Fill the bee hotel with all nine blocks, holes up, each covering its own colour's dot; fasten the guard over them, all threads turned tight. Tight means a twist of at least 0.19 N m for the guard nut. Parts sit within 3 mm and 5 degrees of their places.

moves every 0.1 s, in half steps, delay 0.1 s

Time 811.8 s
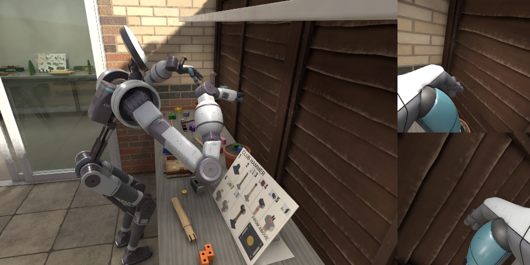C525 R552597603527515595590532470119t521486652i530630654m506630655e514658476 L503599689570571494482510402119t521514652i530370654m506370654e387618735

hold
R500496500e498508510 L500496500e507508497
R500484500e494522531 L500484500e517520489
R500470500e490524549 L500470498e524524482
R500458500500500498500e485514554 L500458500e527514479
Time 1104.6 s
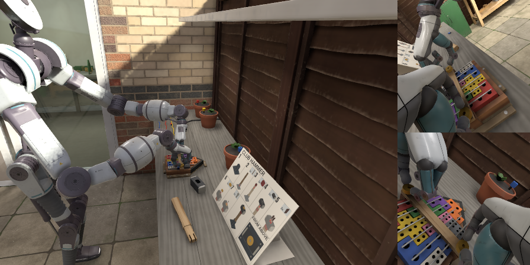C525 R479688535500600500588500548007t522539633i527576635m509556579e380645437 L472688578500600500489500599007t525463633i527425635m509445586e365630628

Rt507515493i503485493m500500499 L498502502502504500500t500492497i501508497m500500499
L500504500502504500500
Lt501491496i502509496m500500498
hold
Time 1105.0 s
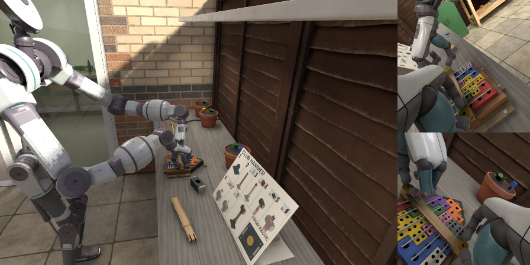C525 R479688535500600500588499548007t523539633i528576636m509556579e380645437 L472688578500600500491500600007t525463633i527425635m509445584e366630628

Lt501490496i502510496
L498502502t500489495m500500499
hold
Lt500488495i502511495m500500499
R495504505500506500500 L498504502500504500500
R495504507500518500500 L498504502500516500500t500487494i502512494m500500499
R495504507500526502500 L498504500500526500500
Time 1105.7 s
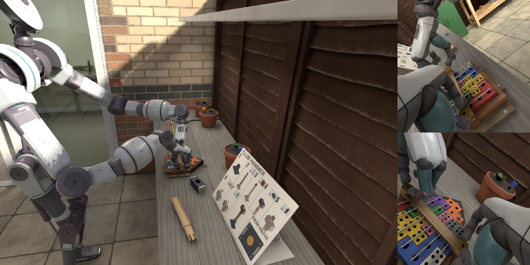C525 R479688535501600500589499546007t523539633i528576636m509556579e379646439 L472688578500600500493500600007t525462633i527425635m509445582e367629627

R495504507500530502500 L498504500500530500500t501486493i503513493m500499498
R495504505500528500500 L498504500500532500500
R497504505 L498504500500532502500t500485493i503514493
R497504504498506500500 L498504502502528502500
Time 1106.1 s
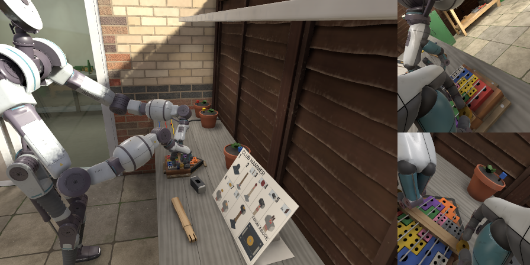C525 R479688535501600501596499528007t523538633i528576636m509556579e377649443 L472688578501600500514500599008t526463633i528425635m509444580e373625624

L498504502502516500500t499484492i502515492m500500499
Rt507516493i501486493
hold
hold
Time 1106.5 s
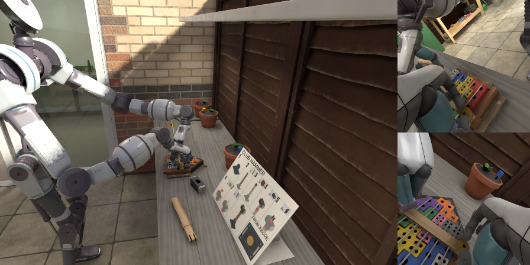C525 R479688535501600500596499527007t524538634i527576636m509556579e377650443 L472688577500600500523500597008t525462633i527424635m509444579e375624623

R497504505500512502500 L498504502500512500500
R497504505500524502500e495510525 L496504501500526500500
R497504505500532502500 L496504501500532500500
R497504505500530500500 L495502503502530500500
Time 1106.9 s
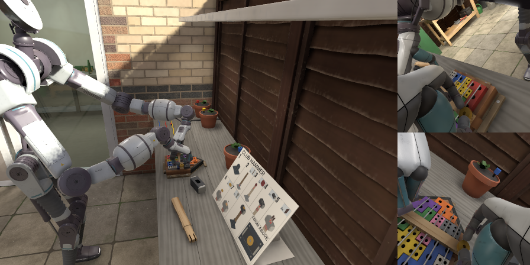C525 R479688536500600500598500517008t524538634i527576636m509556579e376651447 L472688577501600500534500594008t526462633i527424635m509444579e378622620

R497504504500520500500 L497502504502520500500
hold
hold
R497504504498510500500 L497504505500510500500
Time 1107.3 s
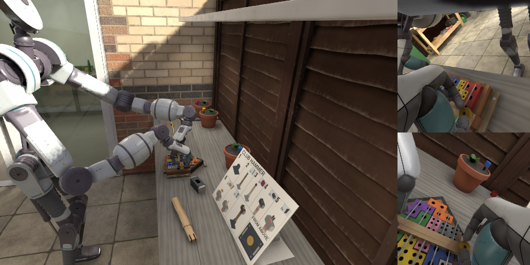C525 R479688536500600501600500506008t524538634i527576636m509556579e375652450 L472688577500600500544500590007t525462633i527424635m509444579e380620618

R497504504500520500500 L495504505500520500500
R497504504500524502500 L495504505502526502500
R497504504500522502500 L497504504502528502500
R499504504498514500500 L497504504502528500500
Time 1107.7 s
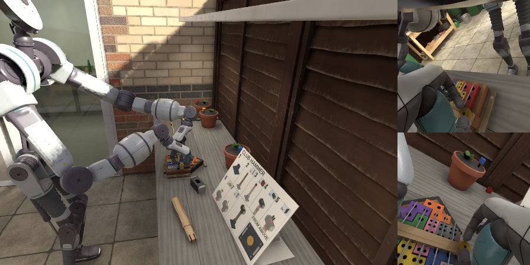C525 R479688536500600500600500494008t524538634i527576636m509556579e374653455 L471688577500600500556500583007t525462633i526424635m509444579e384617615

L497504504500526500500
L499504504500516500500
hold
L499504504502502500500
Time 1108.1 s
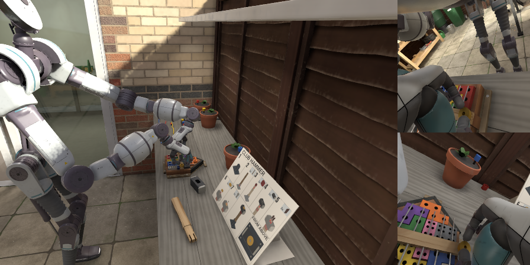C525 R479688536501600500600499491008t524538634i527576636m509556579e374654456 L471688577500600499567500574008t525462633i526424635m509444579e386615613

hold
L500500502500500500500
hold
hold
